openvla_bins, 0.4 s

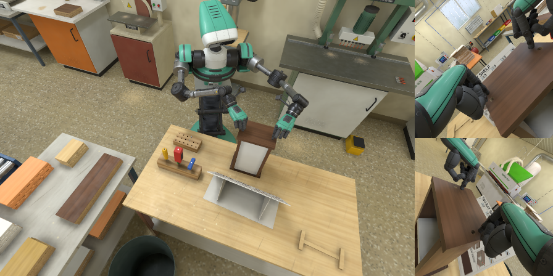R 186 -47 1116, 15 80 57, 50 44 -75, 0, tips 21 44 81, 17 49 125, 6 44 74, -10 40 66, -22 39 60. L 344 -2 1087, -24 78 58, 58 -36 73, 0, tips 21 -44 80, 17 -48 125, 6 -44 74, -10 -40 66, -22 -39 60. Base. Camera 1209, 3 -60 -80

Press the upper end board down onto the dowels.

131 121 113 130 127 129 0 128 128 128 128 127 127 128 128 128 128 128 128 128 128 128 130 122 113 130 129 128 0 128 128 128 128 128 128 128 128 128 128 128 128 128 128 128 128 128 128
